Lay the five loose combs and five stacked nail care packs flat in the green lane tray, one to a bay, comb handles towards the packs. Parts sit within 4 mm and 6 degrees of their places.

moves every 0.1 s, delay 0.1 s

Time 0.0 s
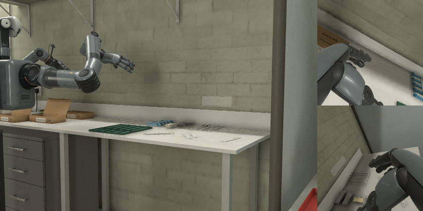C504 R451483744547554569583500444096t517487622i529606624m506607625r482607621e421501649 L357490827581550470487466407096t517513622i529394624m506393625r482393621e244511803

hold
R500497500 L500497500
R500491500e500491500 L500491500e500491500
R500483500e500483500 L500482500e500482500
R500476499e500477500 L499476499e500477500
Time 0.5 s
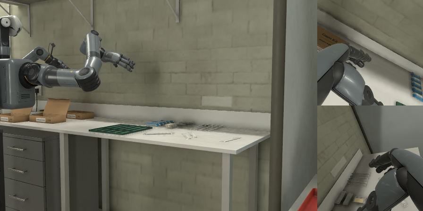C504 R451480744547554569583500444096t517487622i529606624m506607625r482607621e421500649 L357487827581550470487466407096t517513622i529394624m506393625r482393621e244509803

R499474499e501476501 L499474499e501476501
R499477500e501478501 L500477500e501478501
R500481500e500481500 L500481500e501481500
R500480500e500480500 L500481501e500481500
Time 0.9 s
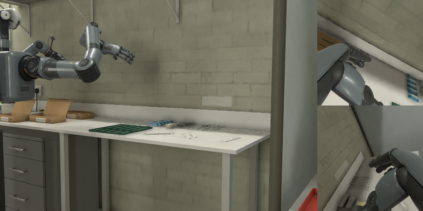C504 R451470744547554569583500444096t517487622i529606624m506607625r482607621e421490650 L357477827581550470487466407096t517513622i529394624m506393625r482393621e244499803

R500482500e500482500 L500482500e500482500
R500486500e499485499 L500486500e499485499
Re499490498 L500493500e498490498
hold
